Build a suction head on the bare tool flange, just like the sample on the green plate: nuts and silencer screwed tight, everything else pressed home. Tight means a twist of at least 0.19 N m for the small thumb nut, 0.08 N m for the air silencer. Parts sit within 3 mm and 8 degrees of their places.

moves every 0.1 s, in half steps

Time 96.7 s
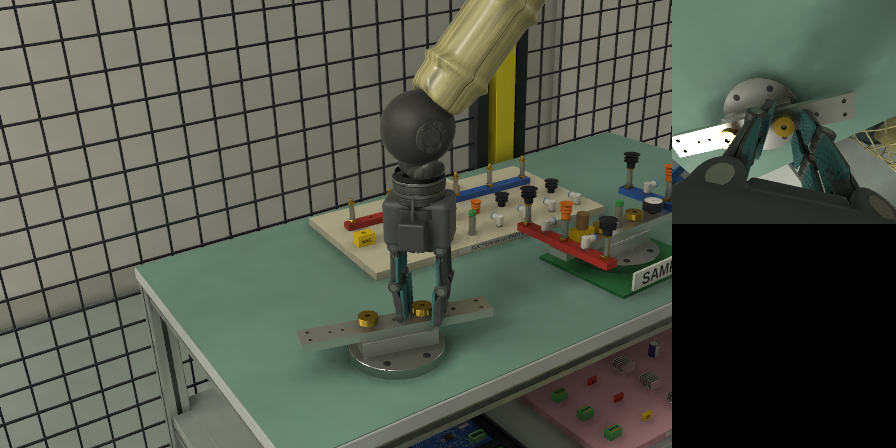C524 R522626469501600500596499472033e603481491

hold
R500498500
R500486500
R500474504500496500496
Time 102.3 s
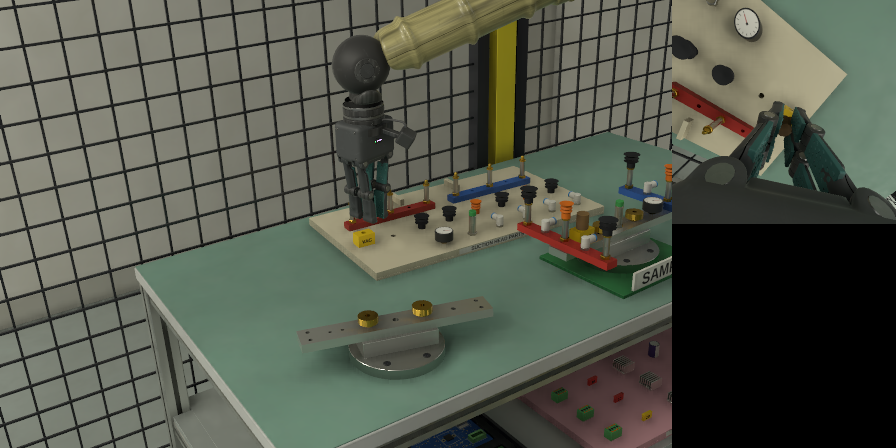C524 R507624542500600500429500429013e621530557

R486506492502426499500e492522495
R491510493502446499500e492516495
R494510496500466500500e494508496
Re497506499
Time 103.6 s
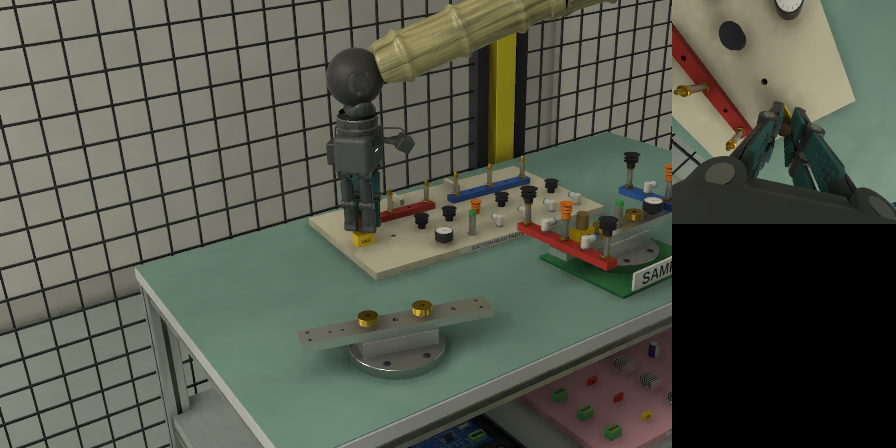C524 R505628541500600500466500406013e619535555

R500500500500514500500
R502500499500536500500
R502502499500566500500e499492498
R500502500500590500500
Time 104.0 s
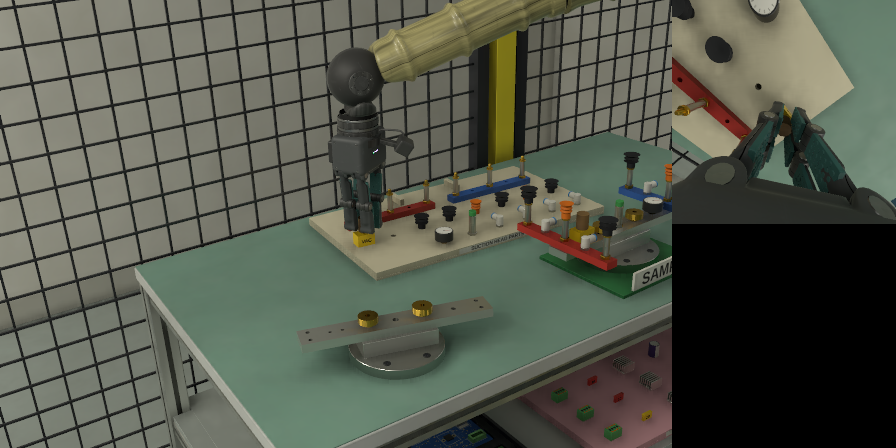C524 R505628541500600499442500418013e619534555

R500500500500600500500e495486493
R500500500500604500500
R500500500500604500500e497484493
R500500500500604500500
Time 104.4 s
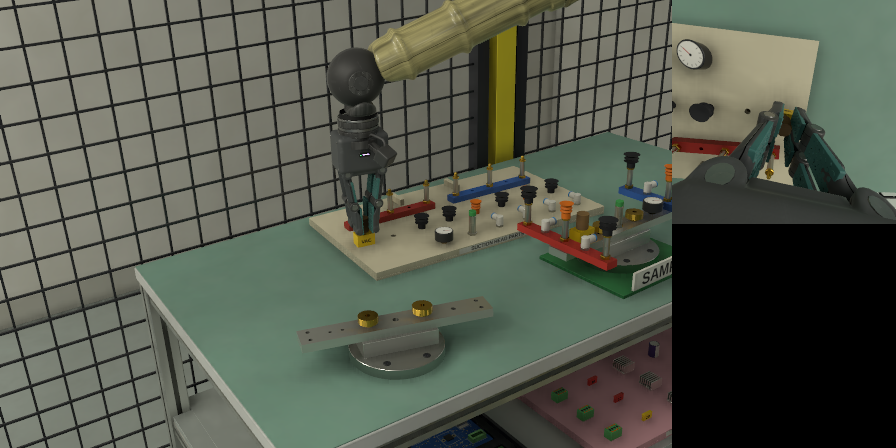C524 R505628541500600499402500482013e618530553

R500500500500604500500e495484491
R500500500500604500500
R500500500500604500500
R500500500500604500500e492478486
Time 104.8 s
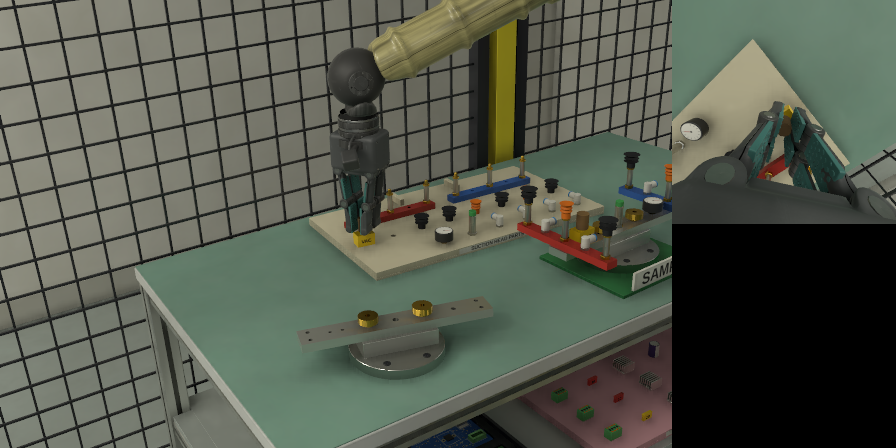C524 R505628541500600499418500557013e617526551

R500500500502604499500
R498500501500604500500e490482485
R498500501500604500500
R500500500501604502500e492478484
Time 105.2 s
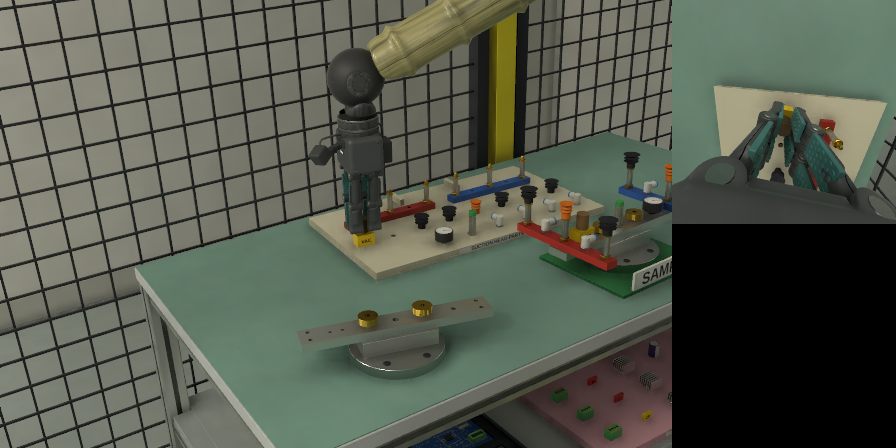C524 R505628541500600499483500599013e615521547

R500500500503604501500
R500500500500604500500
R500500500500602500500e488480479
R500500500500604500500
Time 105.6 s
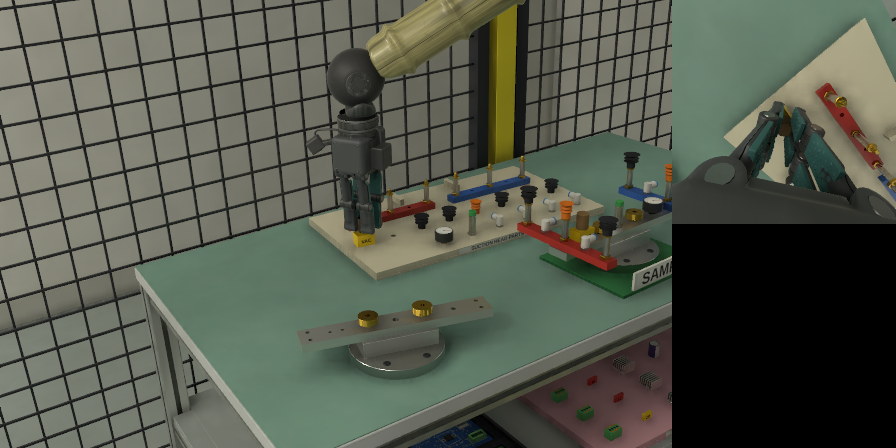C524 R505628541500600500557500582013e612516543

R500500500500604500500
R500500500500604500500e488480475
R500500500500604500500
R500500500501604502500
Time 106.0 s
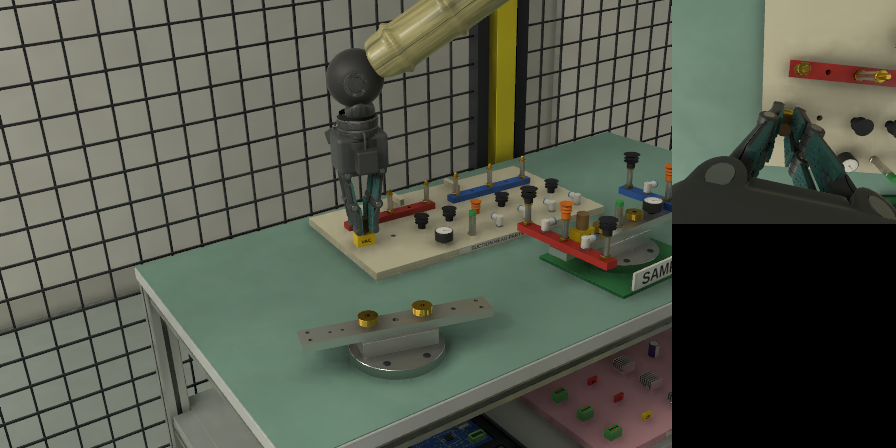C524 R505628541500600500599500517013e610512537

R500500500501602502500e484480470
R498500501500600500500
R498500501500590500500
R500500500502576499500e487486473
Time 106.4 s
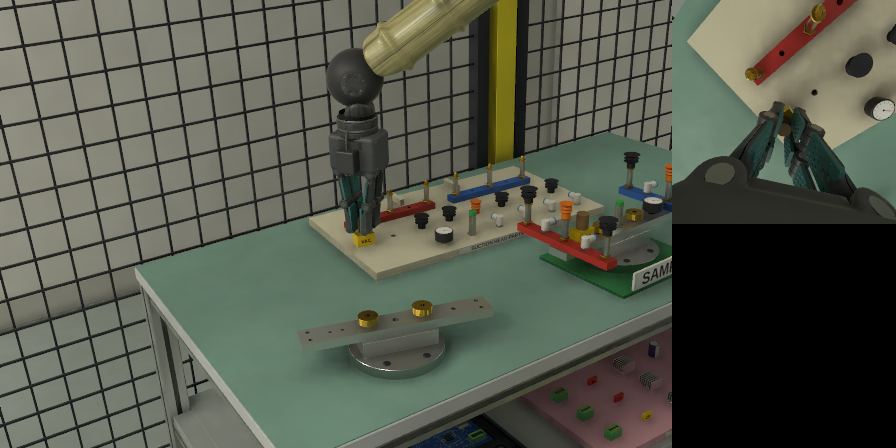C524 R505628541501600499584499446013e607507530

R500500500503556501500
R501500502500536500514
R499500503500520500509
R498500501500504500500
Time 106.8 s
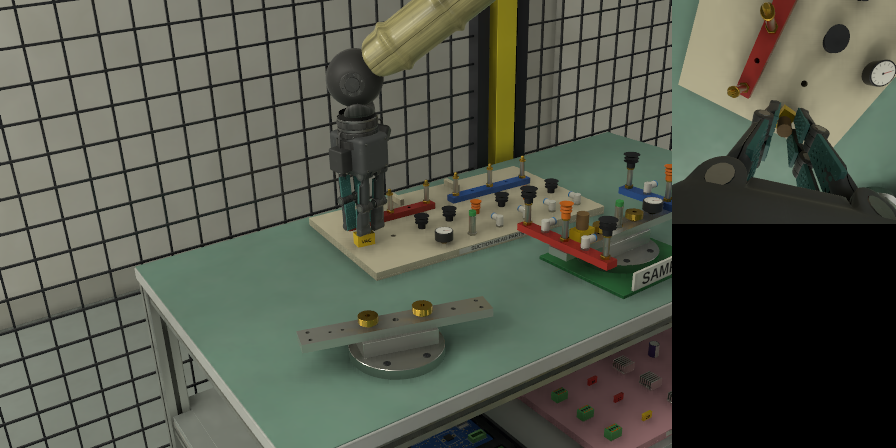C524 R505628541501600500564499424021e605506527

R499498498501472502500
R501498497500442500500
R502500499502416499500e514516531
R500502500502400499500
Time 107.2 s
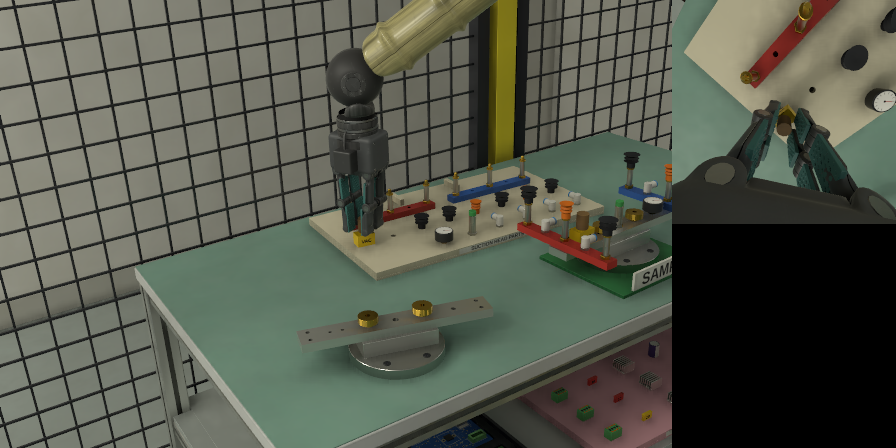C524 R505628541500600500588500453022e607508531

R500500500500394500500
R500498500500394500500e516522537
R499500498500392500500
R500500500500392500500
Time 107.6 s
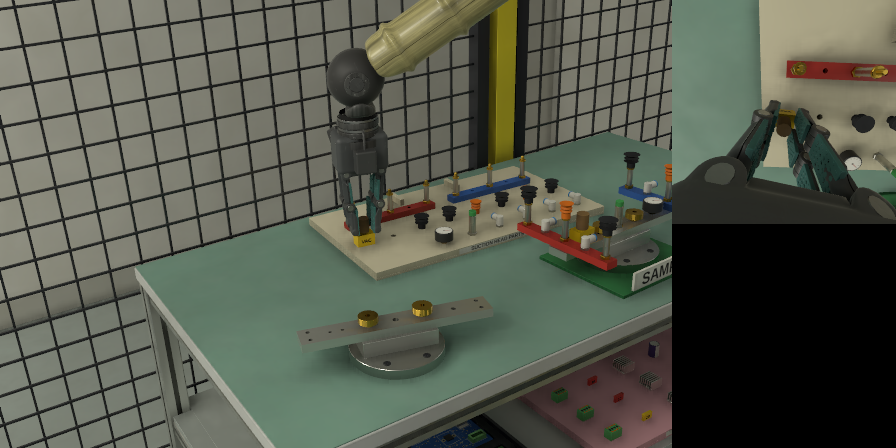C524 R505628541500600500595500531022e610512538

R500502500500394500500e513526529
R501500497502394499500
R502500499502394499500e513526527
R500500500502392499500
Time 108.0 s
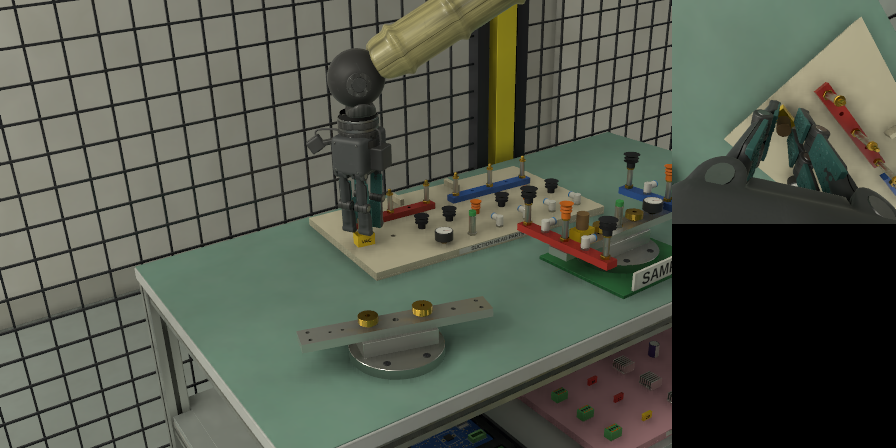C524 R505628541500600501543500590022e613517544

R500502500499392498500
R499500498500394500500e511526522
R499500498500394500500
R500498500500394500500
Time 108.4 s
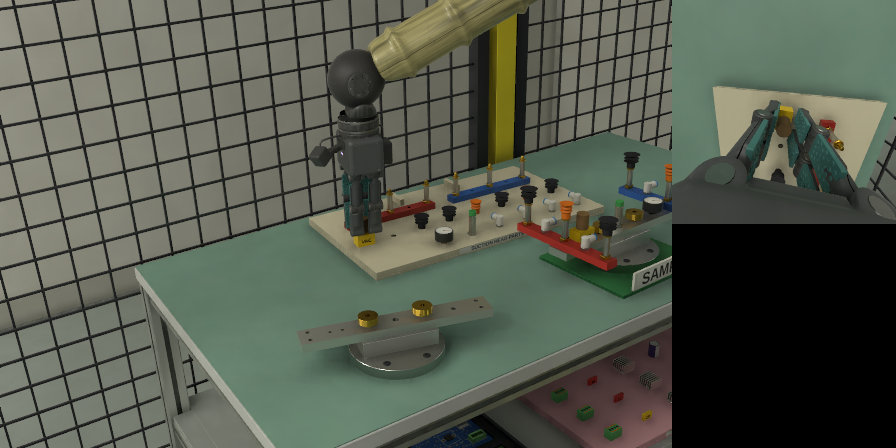C524 R505629541500600500464500593022e615523549

R500498500502394499500e508522516
R501502497502396499500
R502502499500398500500
R500500500500398500500e510520513
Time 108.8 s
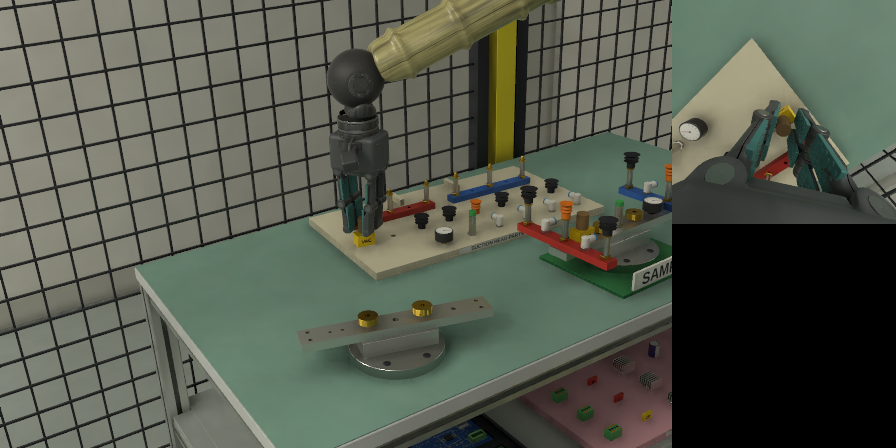C524 R505628541500600500408500540022e617527551

R500500500500398500500
R500500500500400500500e504522511
R499498498500408500500
R501500497500418500500e503516507
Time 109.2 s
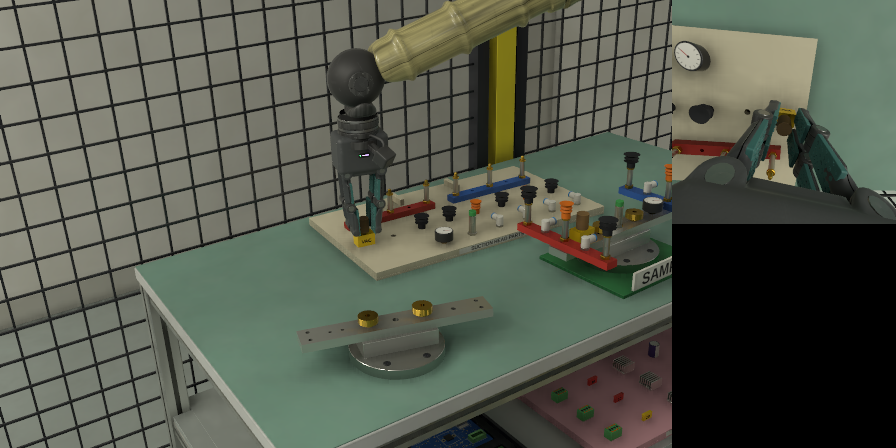C524 R505628541500600499405500467022e618531554

R500500500502436499500
R500500500500458500478
R499500498500476500500
R500500500500490500500
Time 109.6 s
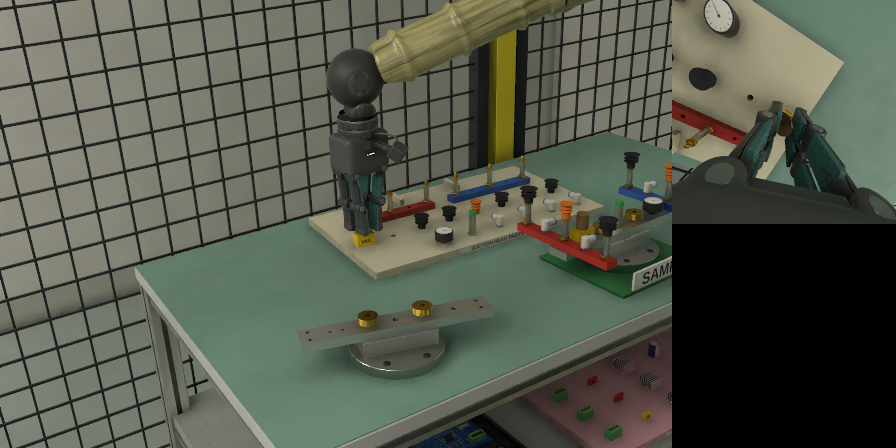C524 R505628541500600499423500436014e618533554

R500500500500496500500
hold
hold
R500500500500528500500e500500500
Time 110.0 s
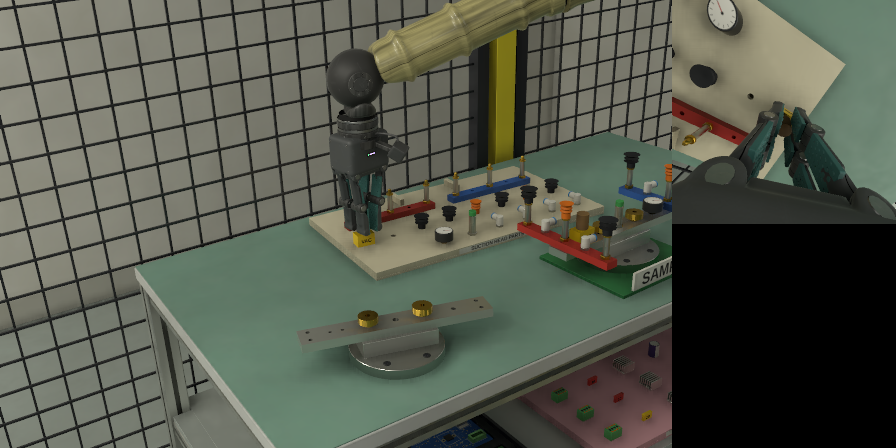C524 R505628541500600499424500435013e618533554

R500500500500556500500
R500500500500578500500e500488496
R500500500500594500500
R500500500500600500500e496480491
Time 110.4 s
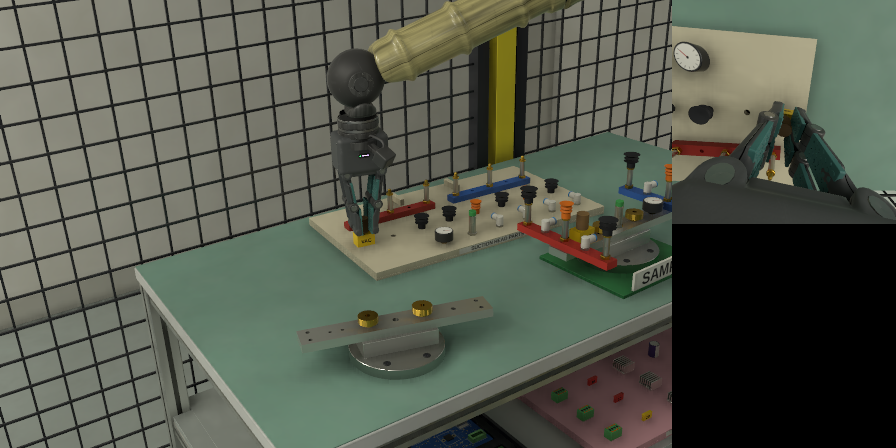C524 R505628541500600499403500475013e618531553

R500500500500602500500e495484491
R500500500500602500500
R500500500500600500500e494482490
R500500500500600500500
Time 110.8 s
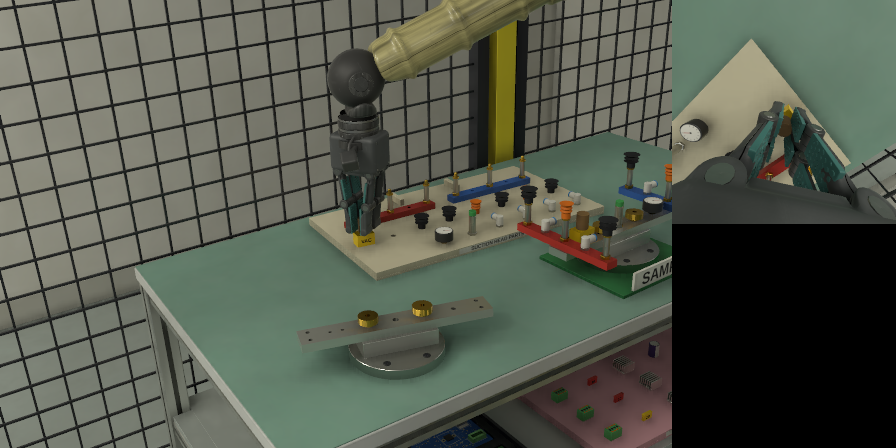C524 R505628541500600499413500550013e617527551

R500500500500602500500e492478486
R500500500500602500500
R500500500502602499500e493478483
R500500500502602499500
